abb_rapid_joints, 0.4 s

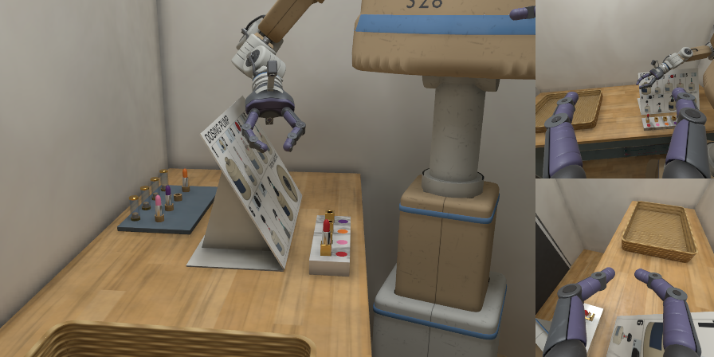R joints -32 46 2 134 -23 -21 133, 347 -252 1111, 75 47 -47, 53 -85 0, 27, tips 0 -22 146, 0 21 147. L joints 9 62 -3 141 -38 14 163, 311 131 1329, 29 -95 -15, -96 -29 -3, 126, tips 0 75 146, 0 -74 147. Torso joints 719. Base. Camera 1201 169 1354, -85 -43 -30, -45 89 -1
T_ROB_R: MoveAbsJ [-31.8,46.4,2.4,134.0,-22.7,-21.3,133.1], vmax, fine, tool0;
T_ROB_R: g_MoveTo 26.5;
T_ROB_R: Set_thumb [0.0,-21.7,145.9];
T_ROB_R: Set_index [0.0,21.5,146.7];
T_ROB_L: MoveAbsJ [9.0,61.6,-3.1,140.8,-38.4,13.9,163.0], vmax, fine, tool0;
T_ROB_L: g_MoveTo 126.1;
T_ROB_L: Set_thumb [0.0,74.6,146.0];
T_ROB_L: Set_index [0.0,-74.1,146.5];
Set_torso [719.4];
Set_base [0.0,0.0,0.0];

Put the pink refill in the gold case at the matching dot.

T_ROB_R: MoveAbsJ [-36.3,63.4,22.8,128.2,-30.3,-5.9,152.9], vmax, fine, tool0;
T_ROB_R: g_MoveTo 26.7;
T_ROB_R: Set_thumb [0.0,-21.6,145.3];
T_ROB_R: Set_index [0.0,21.6,146.3];
T_ROB_L: MoveAbsJ [8.8,61.7,-2.9,141.0,-38.3,13.9,163.1], vmax, fine, tool0;
Set_base [0.1,-0.1,0.0];
